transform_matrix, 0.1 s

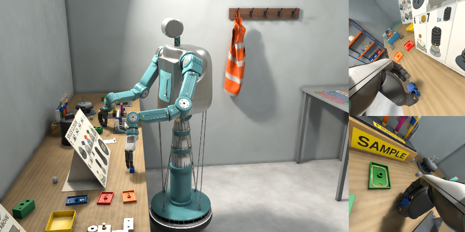R 498 -204 883, 0 -1 -100, 36 -93 1, 30, tips 16 25 124, 21 67 125, 4 73 125. L 507 510 907, 0 0 -100, -32 -95 0, 49, tips 15 -14 124, 21 -79 126, 4 -79 125. Base. Camera 881 1978 1639, -37 -88 -31, -92 39 0
right matrix: 0.934 0.357 0.000 0.498 0.357 -0.934 -0.010 -0.204 -0.004 0.009 -1.000 0.883; gripper: 0.030; thumb: 0.016 0.025 0.124; index: 0.021 0.067 0.125; middle: 0.004 0.073 0.125
left matrix: 0.946 -0.324 -0.003 0.507 -0.324 -0.946 0.001 0.510 -0.003 0.000 -1.000 0.907; gripper: 0.049; thumb: 0.015 -0.014 0.124; index: 0.021 -0.079 0.126; middle: 0.004 -0.079 0.125
base: 0.000 0.000 0.000

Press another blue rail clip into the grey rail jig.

right matrix: 0.933 0.359 -0.001 0.498 0.359 -0.933 -0.012 -0.204 -0.006 0.011 -1.000 0.881; gripper: 0.015; thumb: 0.016 0.033 0.122; index: 0.020 0.063 0.124; middle: 0.005 0.068 0.124
left gripper: 0.050
